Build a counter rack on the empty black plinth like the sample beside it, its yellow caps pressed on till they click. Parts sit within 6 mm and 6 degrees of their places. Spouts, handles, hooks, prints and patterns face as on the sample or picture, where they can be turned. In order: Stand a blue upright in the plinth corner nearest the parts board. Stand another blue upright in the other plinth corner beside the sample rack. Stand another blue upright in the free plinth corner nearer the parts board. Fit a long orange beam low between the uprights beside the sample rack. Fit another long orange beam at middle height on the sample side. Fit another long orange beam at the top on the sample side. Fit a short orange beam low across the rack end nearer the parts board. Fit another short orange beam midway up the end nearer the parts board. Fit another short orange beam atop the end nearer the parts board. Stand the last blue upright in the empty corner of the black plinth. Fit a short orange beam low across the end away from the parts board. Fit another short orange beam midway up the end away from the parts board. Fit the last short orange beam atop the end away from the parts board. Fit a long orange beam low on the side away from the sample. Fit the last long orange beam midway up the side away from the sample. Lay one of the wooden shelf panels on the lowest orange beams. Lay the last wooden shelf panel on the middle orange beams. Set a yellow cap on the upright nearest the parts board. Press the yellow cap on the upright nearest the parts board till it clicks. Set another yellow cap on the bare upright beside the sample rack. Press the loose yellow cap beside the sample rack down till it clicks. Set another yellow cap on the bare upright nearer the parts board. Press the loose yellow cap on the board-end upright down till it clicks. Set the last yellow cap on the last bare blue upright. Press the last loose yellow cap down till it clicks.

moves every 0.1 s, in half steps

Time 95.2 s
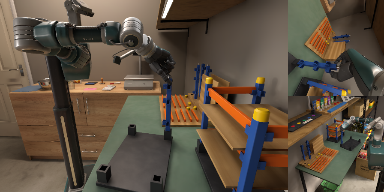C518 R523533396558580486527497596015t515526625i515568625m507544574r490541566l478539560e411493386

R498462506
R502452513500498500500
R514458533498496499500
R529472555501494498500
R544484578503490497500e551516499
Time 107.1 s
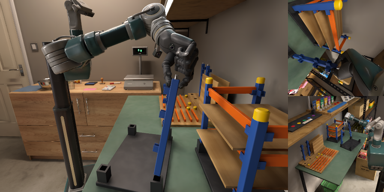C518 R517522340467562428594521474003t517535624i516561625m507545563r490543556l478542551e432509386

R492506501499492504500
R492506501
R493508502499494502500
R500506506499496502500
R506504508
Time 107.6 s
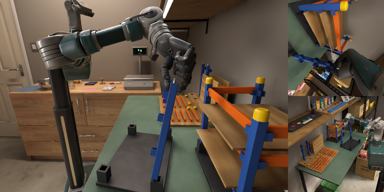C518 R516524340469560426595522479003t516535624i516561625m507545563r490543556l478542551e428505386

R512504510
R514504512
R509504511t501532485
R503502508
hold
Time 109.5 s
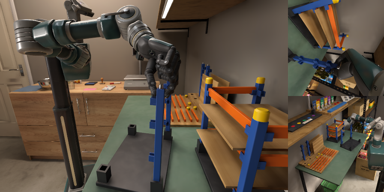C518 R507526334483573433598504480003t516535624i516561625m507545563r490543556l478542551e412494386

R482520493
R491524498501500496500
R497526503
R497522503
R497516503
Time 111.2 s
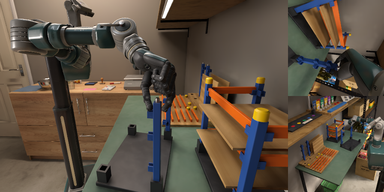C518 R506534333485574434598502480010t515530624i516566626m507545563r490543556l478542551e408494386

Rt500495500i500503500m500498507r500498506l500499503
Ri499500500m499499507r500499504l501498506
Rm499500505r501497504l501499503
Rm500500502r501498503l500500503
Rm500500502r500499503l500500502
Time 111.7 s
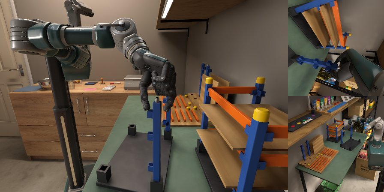C518 R506534333485574434598502480016t515525624i515569626m506543572r490539562l478540557e408494386

hold
Rr500501503l501499502
Rm500501501r500501501
Rr500501501
hold
R500500503r500500501
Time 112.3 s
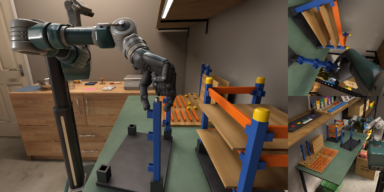C518 R506533333485574434598502480016t515525624i515569626m506544574r490540566l479539560e408494386

hold
hold
hold
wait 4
R499490504
R499478504
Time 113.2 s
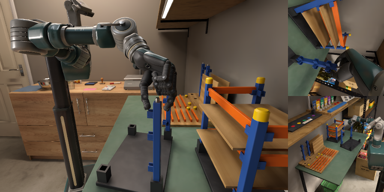C518 R506533333486574434598502480016t515525624i515569626m506544574r490540566l479539560e408494386

R497460503
R499450504
R503454515e510506498
R508468531e510508498
R516482551e515508497
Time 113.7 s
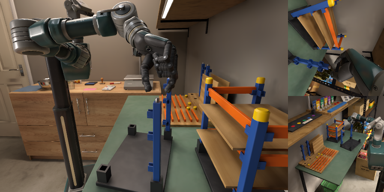C518 R507523337485574434598502480016t515525624i515569626m506544574r490540566l479539560e409494386

R523492571
R527496585
R529498586
R525496575
R520498560
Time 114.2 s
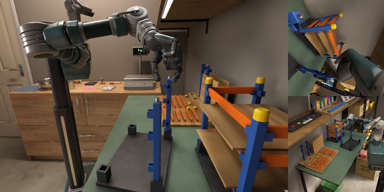C518 R514522356485574434598502480016t515525624i515568626m506544574r490540566l479539560e416497385

R511498542
R505498525
R499496513
R498498506
hold
hold
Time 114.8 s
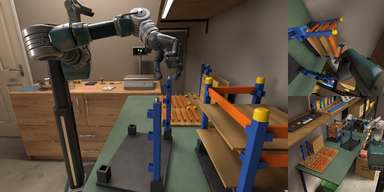C518 R516522361485574434598502480016t515525624i515568626m506544574r490540566l479539560e419498385

B500500504
B500500517
B500500536
B499500553
B499499564
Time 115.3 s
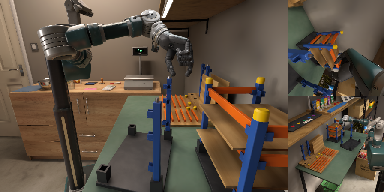C518 R531522376493574433600502491016t515525624i515568626m506544574r490540566l479539560e429498389

B499499567
B500499564
B500500554
B500500540
B499500521
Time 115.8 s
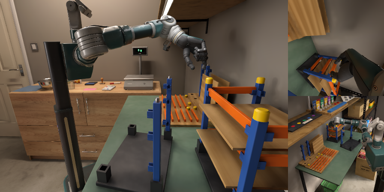C518 R553522407506574433599502511016t515525624i515568626m506544574r490540566l479539560e452498400

hold
hold
hold
hold
hold
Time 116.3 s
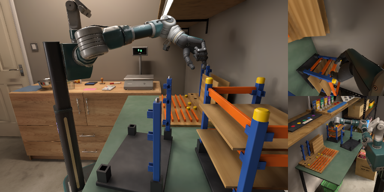C518 R553522406506574433599502511016t515525624i515568626m506544574r490540566l479539560e453498400

hold
hold
hold
R503498515500496500500
R511498533500490500500
R519498554501482498500
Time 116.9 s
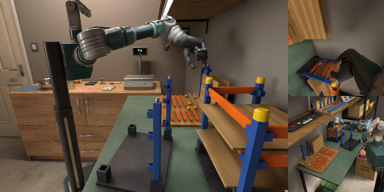C518 R555522411509574433599502515016t515525624i515568626m506544574r490540566l479539560e455499401

R525496572501476498500
R529496589500470500500
R533496600500466500500
R536496605500462500500
R536496605501462498500
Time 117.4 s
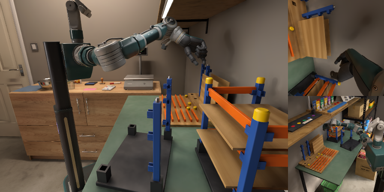C518 R565522435528575439590502544016t515525624i515568626m506544574r490540566l479539560e467510406

R536496602501462498500
R536494602503462500500
R536494602502462501500
R536496602500464500500
R536496602500464500500
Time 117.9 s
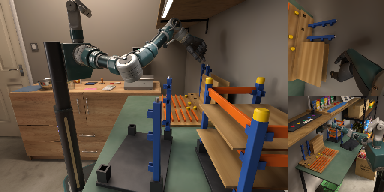C518 R576521462545576453571502571016t515525624i515568626m506544574r490540566l479539560e483524421

R536496602501462498500
R536496602503462500500
R536496602503462500500
R536494602500464500500
R536496602500464500500
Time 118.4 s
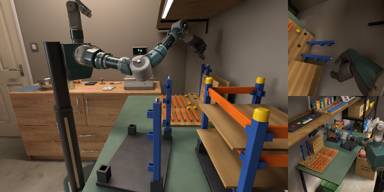C518 R587521489557577471543502590016t515525624i515568626m506544574r490540566l479539560e495528440

R537494601501462498500
R535496600503462500500
R535498597503464500500
R533504593500466500500
R527518576500472500500
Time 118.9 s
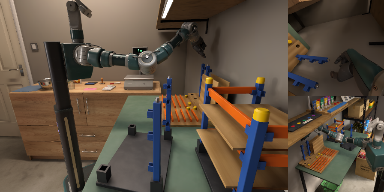C518 R597522515563578492512501599016t515525624i515569626m506544574r490540566l479539560e503524462

R517528554501480498500
R506530527501490498500
R501524508
hold
R496502502
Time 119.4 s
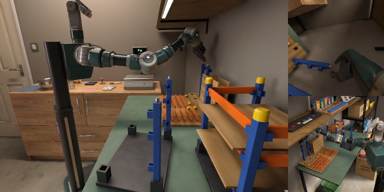C518 R599528520563577496506500600016t515525624i515568626m506544574r490540566l479539560e504525468

hold
hold
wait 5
R494498498
hold
hold
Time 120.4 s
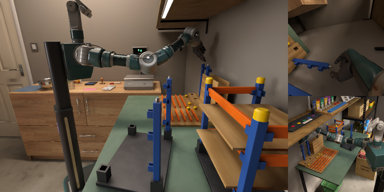C518 R599528520563577496506500600016t515525624i515568626m506544574r490540566l479539560e504525468

hold
R496508502498498499500
R496518502
R496530502
R497534500
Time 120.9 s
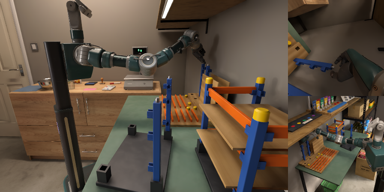C518 R599533520564577496505501600016t515525624i515568626m506544574r490540566l479539560e503527467

R496532499
R494520500
R494510500
R496502502
hold
Rt500503500i500496500
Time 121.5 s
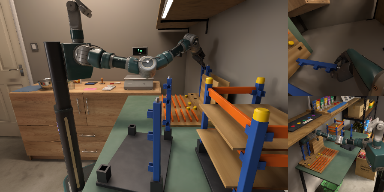C518 R599537520564577496505501600016t515525624i515568626m506544574r490540566l479539560e502530466

Rt499505500i500494500
Ri500494500
Rt500505500i501494500
Rt500504500i501494500
Rt500505500
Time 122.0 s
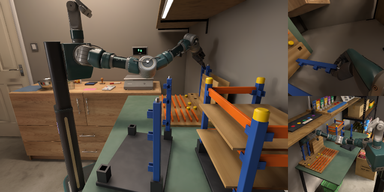C518 R599537520564577496505501600007t515531625i516561626m506544574r490540566l479539560e502530466

Rt501512496i502487495m500500499r500500499l500500499
Rt503525490i504475489m500500497r500500497l500500497
Rt505534484i507467482l501500497
Ri505468483m500500497r500500497
Rt504534484i505467482m500500497r500500497l501501498
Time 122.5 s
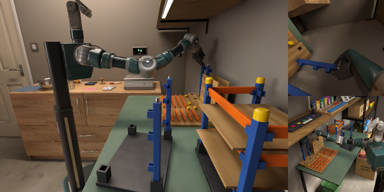C518 R599537520564577496505501600004t515533624i516559625m506544571r490540563l479539557e502530466

Rm500500497r500500497l500500498
Rm500500497r500500497l500500498
Rm500500497r500500497l500500498e503492500
Re502480486
R496498502m500500497r500501498l500501498e503472481
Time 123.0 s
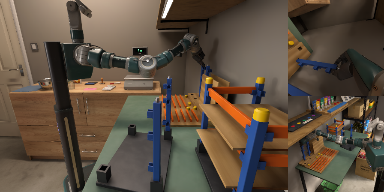C518 R599537521564577496505501600004t515533624i516559625m507544566r491540559l479540553e503528464

R494498500500500500500e501468477
Re501468480
Rm500501498r499501499l500501499e502468483
R496500502e502470489
Re501472490
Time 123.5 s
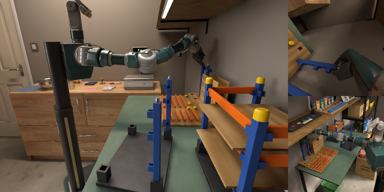C518 R599537520564577496505501600004t515533624i516559625m507545563r490541557l478541552e502520458

R496500502500498500500r500501499e501470493
R496500502e499468492
R496500502
R494500500499500502500
hold
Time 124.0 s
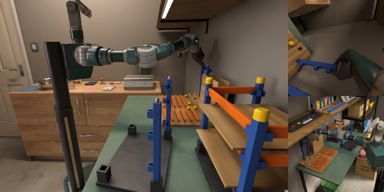C518 R599537520563577496505501600004t514533624i516559625m507545563r490542556l478541551e502515456

R496502502
hold
hold
R497490500
R497478500
R497454500501502498500
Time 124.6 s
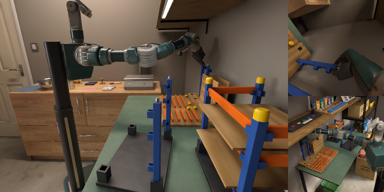C518 R599535520563578496505501600004t515533624i516559625m507545563r490542556l478541551e502514457

R493438499
R480436496501500498500
R464452493500498500500
R441466486500494500500
R419480480499492502500
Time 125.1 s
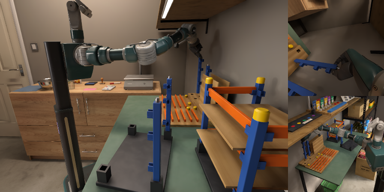C518 R591523518563577498503501600004t515533624i516559625m507545563r490542556l478541551e501510452

R405488476499492502500e470504421
R399494476499492502500e465502419
R393498476499492502500
R391504477497490503500
R391504477496490505500
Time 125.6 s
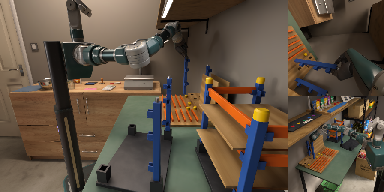C518 R565522512563578501495502600004t515533624i516559625m507545563r490542556l478541551e491511432

R391504477496488505500
R391502477496488505500
R392500475496488505500
R401498477492486506500
R408496481489484509500
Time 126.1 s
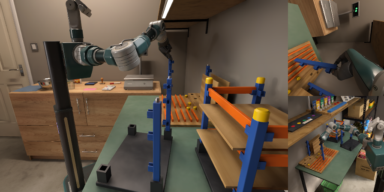C518 R541523506560580504486506599004t515533624i516559625m507545563r490542556l478541551e480512417

R409488479485480511500
R408484478484478512500
R415482479482478511500
R429484484485482508500
R450488491489488506500
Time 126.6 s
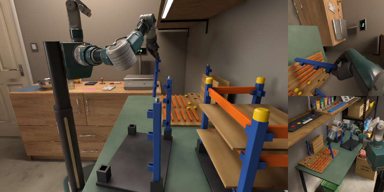C518 R520520501553585503468517593004t515533624i516559625m507545563r490542556l478541551e476510414

R468492494493492505500
R483496498
R492498501499498502500
hold
hold
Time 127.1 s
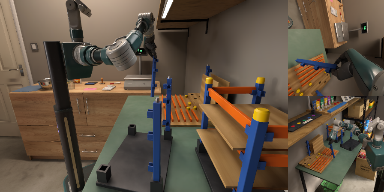C518 R516519500551586503464518591004t515533624i516559625m507545563r490542556l478541551e476510414

hold
hold
R499498502
hold
hold
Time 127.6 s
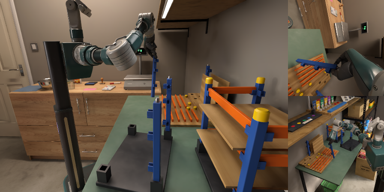C518 R517519500551586503464518591004t515533624i516559625m507545563r490542556l478541551e477510414

R496498502
hold
B500500499
B500499493
B500498481
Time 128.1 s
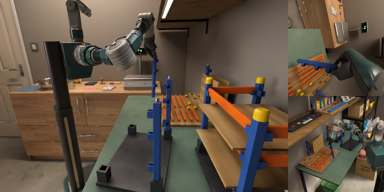C518 R517519499551586502465519592004t515533624i516559625m507545563r490542556l478541551e476510413

B499497467
B498496453
B498494442
B498493433
B498492427
